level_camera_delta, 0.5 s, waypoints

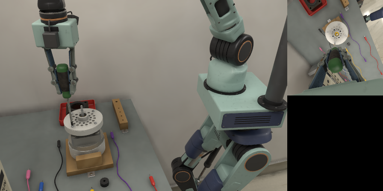R -219 344 639, 0 100 -2, 100 0 -4, 26. Base. Camera 642, 0 51 86, 100 0 0

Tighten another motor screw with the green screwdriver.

R500499501500372502474 B500500500
